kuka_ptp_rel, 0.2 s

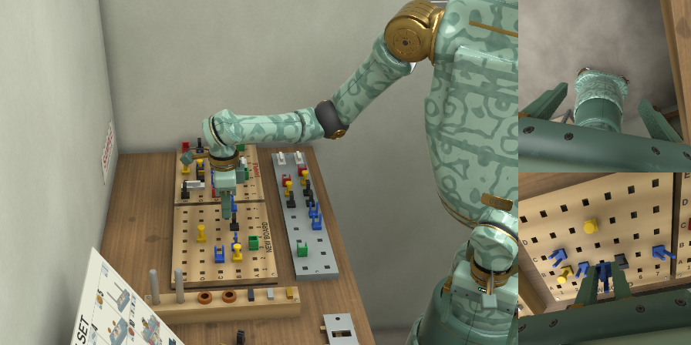R joints -6 32 34 94 81 -132 76, 272 -563 901, -1 1 -100, -81 -59 0, 21. L joints 14 -3 -35 102 65 -149 98, 346 42 899, 0 0 -100, 0 -100 0, 110. Torso joints 440. Base. Camera 1315 165 1774, -73 -45 -52, -52 85 0

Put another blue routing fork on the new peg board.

R: PTP_REL {A1 3.21, A2 0.56, A3 -2.23, A4 -6.03, A5 -4.63, A6 5.31, A7 -4.76}
R: GRIP(0.4)
